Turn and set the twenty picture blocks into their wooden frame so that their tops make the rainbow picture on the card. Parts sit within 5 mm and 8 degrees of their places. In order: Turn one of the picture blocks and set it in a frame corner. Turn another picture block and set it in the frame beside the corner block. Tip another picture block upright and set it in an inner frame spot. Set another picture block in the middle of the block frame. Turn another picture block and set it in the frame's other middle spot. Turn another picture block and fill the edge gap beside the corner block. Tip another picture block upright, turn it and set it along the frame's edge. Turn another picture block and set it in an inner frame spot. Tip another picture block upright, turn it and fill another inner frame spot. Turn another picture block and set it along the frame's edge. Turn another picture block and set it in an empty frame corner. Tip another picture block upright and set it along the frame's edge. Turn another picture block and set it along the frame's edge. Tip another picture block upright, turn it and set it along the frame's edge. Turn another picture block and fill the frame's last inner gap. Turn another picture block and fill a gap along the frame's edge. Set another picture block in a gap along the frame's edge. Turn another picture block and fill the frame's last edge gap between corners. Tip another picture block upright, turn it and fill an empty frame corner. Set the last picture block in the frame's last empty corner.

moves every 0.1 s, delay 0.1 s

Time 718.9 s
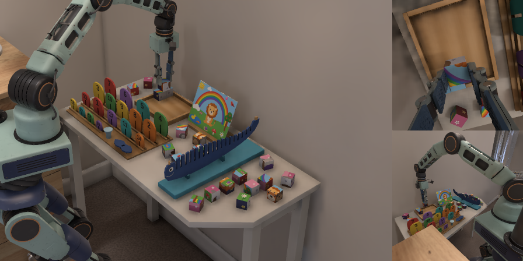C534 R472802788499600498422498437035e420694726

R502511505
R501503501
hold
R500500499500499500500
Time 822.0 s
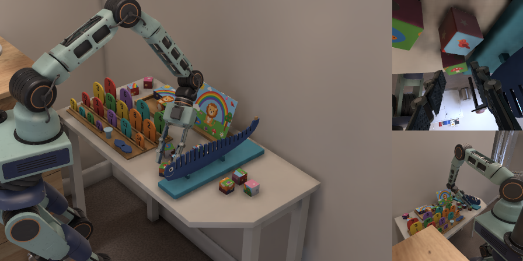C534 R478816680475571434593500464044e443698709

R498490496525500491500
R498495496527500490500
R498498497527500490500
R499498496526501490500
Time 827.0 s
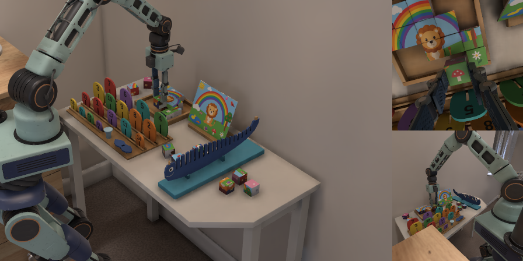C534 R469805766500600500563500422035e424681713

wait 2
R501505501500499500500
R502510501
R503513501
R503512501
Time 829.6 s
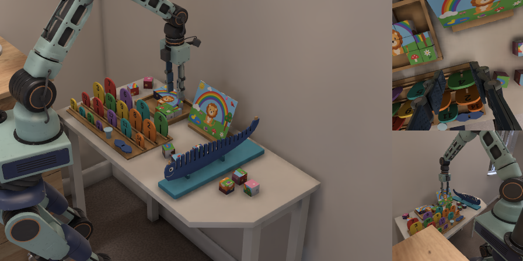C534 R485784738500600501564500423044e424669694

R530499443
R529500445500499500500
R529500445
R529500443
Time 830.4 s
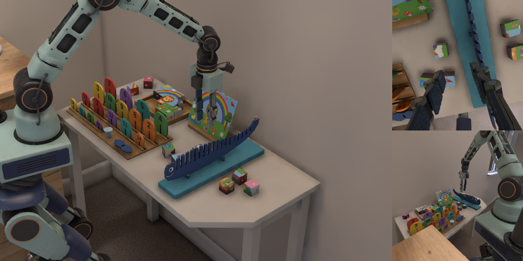C534 R510784688500600500565501424044e435670675

R529500444500499500500
R528509447
R526523451
R520542462
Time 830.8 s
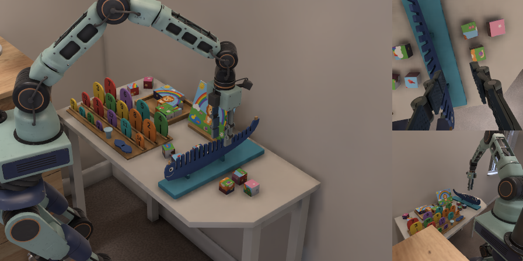C534 R522786665499600501566501425044e443675666

R512557478
R505555491
R502539498
R500520501
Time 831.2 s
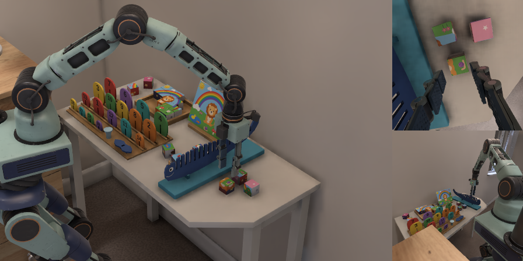C534 R527808656499600501566501425044e454688660

R499507501
hold
hold
hold
R500505500
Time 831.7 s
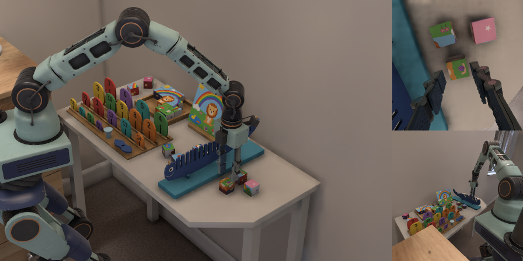C534 R527811656500600500566500425044e456690661

R499510499
R498513499
R499511500
R500508500
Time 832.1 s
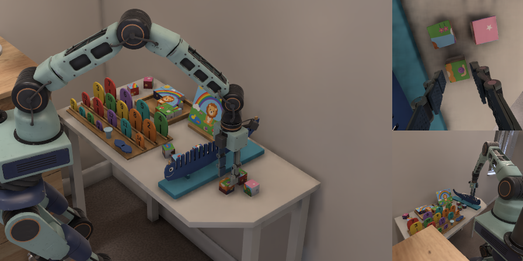C534 R527815655500600500566500425044e457692660

R500504500
R500502500
hold
R500500500500501500481
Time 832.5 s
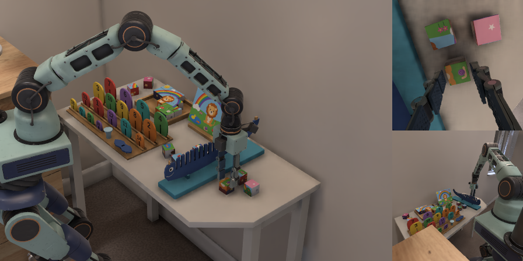C534 R527817655500600500566500425044e458693660

hold
hold
hold
hold
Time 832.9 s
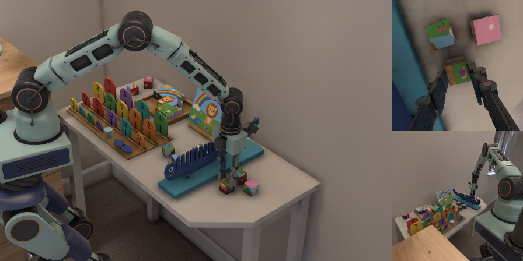C534 R527817655500600500565500424035e458693660

hold
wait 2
R500490500
R500477500
R499457501
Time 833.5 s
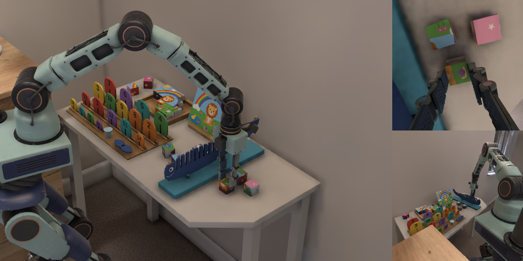C534 R527816655500600500565500424035e457692660

R498443503500501500500
R493436513500505500500
R486438525500510501500
R478451540499515501500
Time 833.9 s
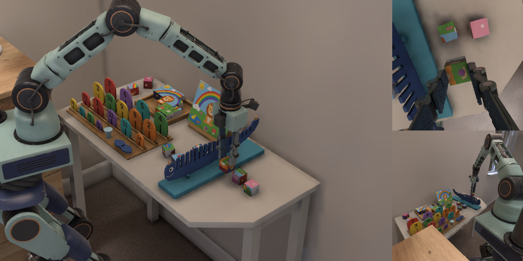C534 R525793658501600501562500422035e448680662

R472466551499519501500
R470483556500521501500
R469494557500522501500
R470501556500523501500
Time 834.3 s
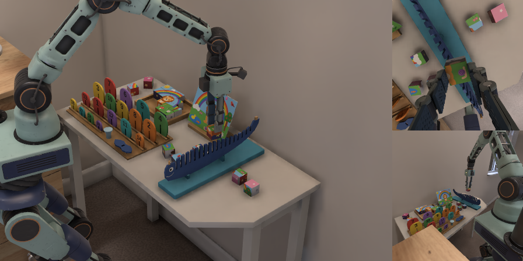C534 R514777678501600500540500408035e435669672

R469501557500523500500
R469500556500522500500
R469500556500522500500
R469501557501523500500
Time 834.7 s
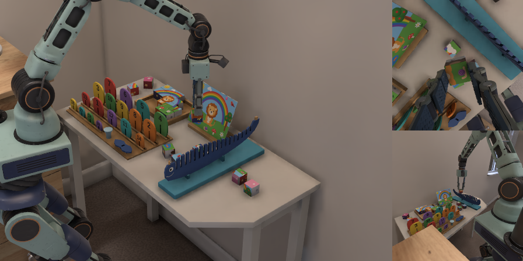C534 R501777703501600499507499400035e426665682

R470501557501523500500
R470500556500522501500
R470501556500522501500e485504527
R469501557500523500500
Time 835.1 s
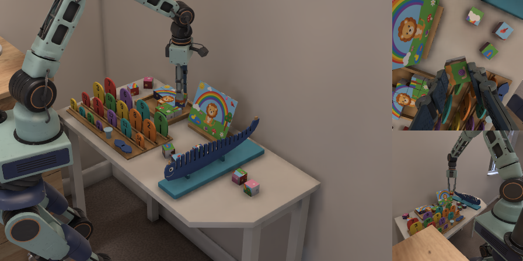C534 R488777727501600499474500403035e419665692

R469503557500522500500
R470515556501522500500
R470530556501522500500
R472549552500521500500
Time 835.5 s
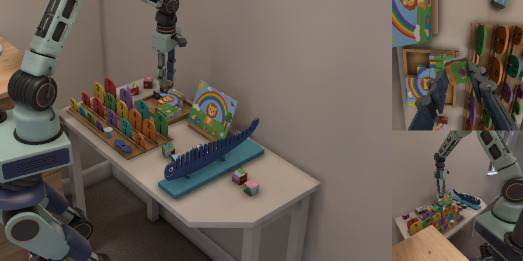C534 R474780752500600499444500417035e413669705

R476561546500519500500
R484551531501513500500
R491531516502507499500
R497512505
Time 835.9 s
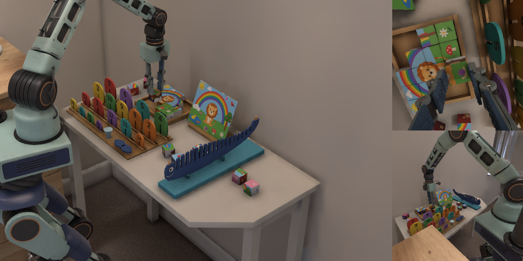C534 R464802772500600498424499435035e412683722

hold
R501500500
hold
hold
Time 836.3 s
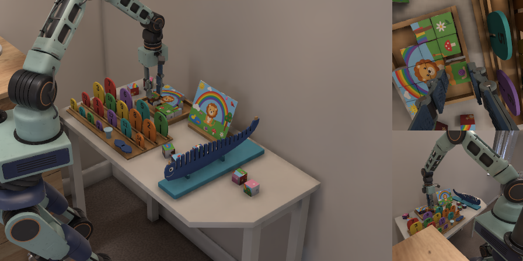C534 R463805773501600500422501437035e412684723

R501502500499499500500
R502505500500498500500
R503509501
R503512501
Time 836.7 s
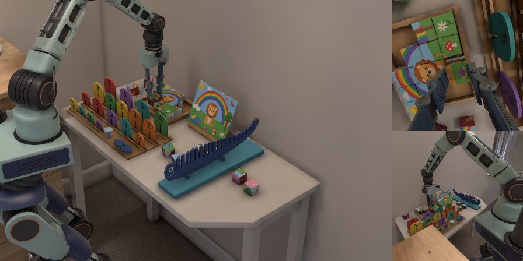C534 R464807773501600500424501435035e412685723

R503512500
R502512499
R501511499500500500500
R500510499
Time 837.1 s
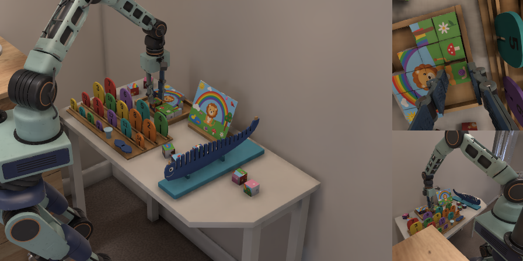C534 R465812773501600500424501435035e414688725

R500506500
hold
hold
hold
R500500500500500500510
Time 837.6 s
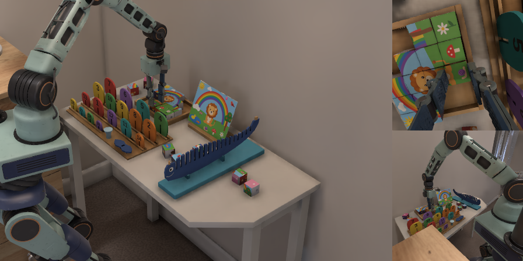C534 R465814773501600500424500435035e415689726

R500500500500500500509
hold
hold
R501495498500499500500
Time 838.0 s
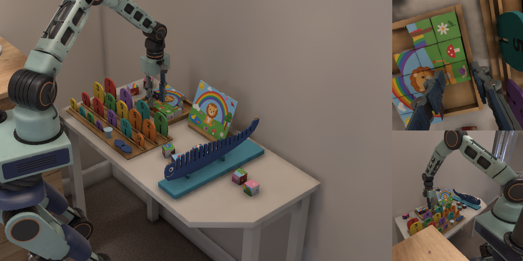C534 R465814773501600500424500435044e415689726

R503486494499498500500
R510470485499494498500
R518454472498489497500
R526443460499484496500
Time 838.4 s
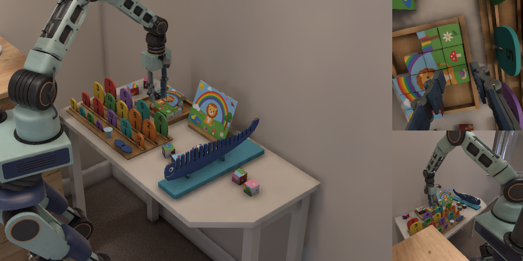C534 R468805768503600499428501430044e414685723

R530443451500480495500
R531457448502477495500
R532476447504475496500
R533491447504475497500
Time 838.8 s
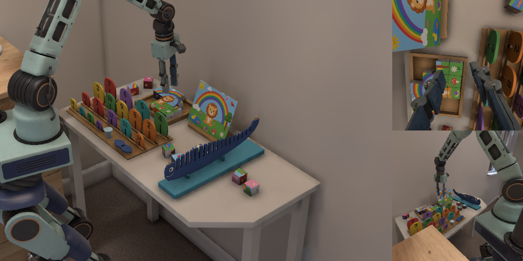C534 R481784747510599503453507412044e413669704

R533498447505476497500
R533500447505476496500
R533500447504477496500
R533500448502478494500
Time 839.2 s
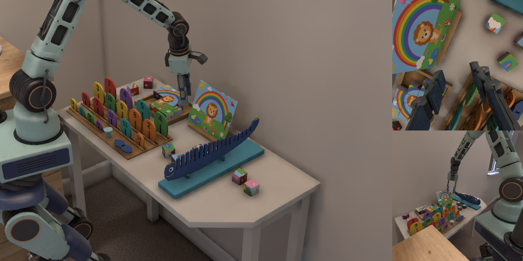C534 R495783724512598514488516402044e420664687

R532500449501479493500
R532500448500481490500
R531501449499484488500
R531501447499485486500
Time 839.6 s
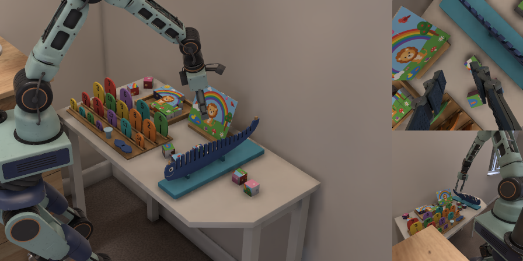C534 R509783701519596520519516403044e426663673

R531501448499486484500
R530501448499488482500
R529501450500489482500
R528508452502490484500
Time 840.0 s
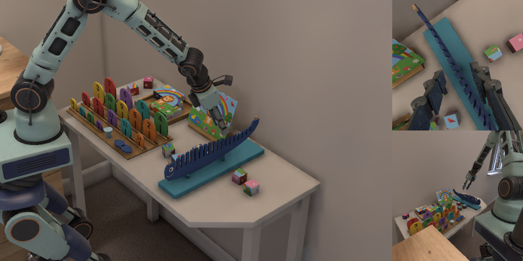C534 R522784679537590524540508409044e429664658

R528521453503490486500
R526531456503490487500
R526545456503489488500e519557419
R525555458504489490500
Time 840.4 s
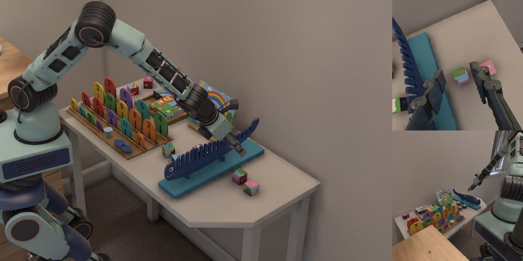C534 R533794659550580533555501416044e435675629

R519548470504491494500
R510530483502495497500
R503513495500498498500
hold
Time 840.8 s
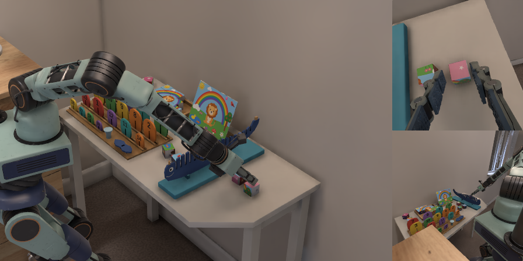C534 R540811648551575542564500423044e441698607

R499502500500500500500
hold
hold
R499504501
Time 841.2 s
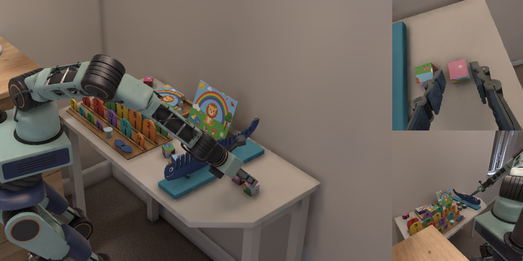C534 R540812648551575542564500423044e441700606

R499508501500501500500
R499515500
R499519500
R500519500
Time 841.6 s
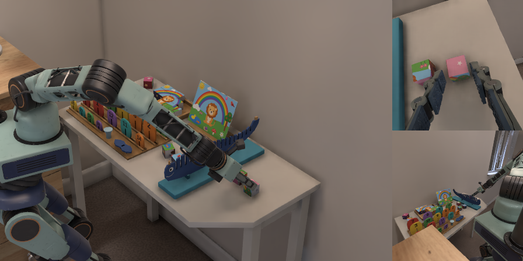C534 R539817648552575542563500422044e442702605

R500516500
R500512500
R500507500
hold
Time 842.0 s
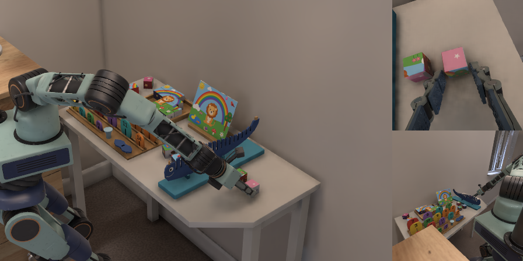C534 R539823648552575542563500423044e443708603

hold
R500500500500501500481
hold
R500500500500500500500
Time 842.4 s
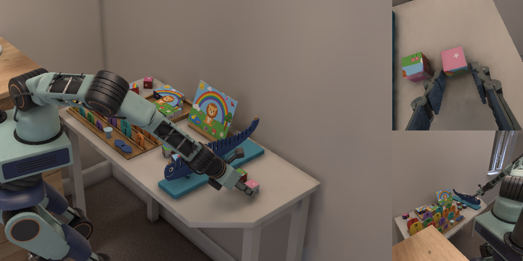C534 R540823648552575542563500422042e443709602

hold
hold
hold
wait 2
R498491503499502501500
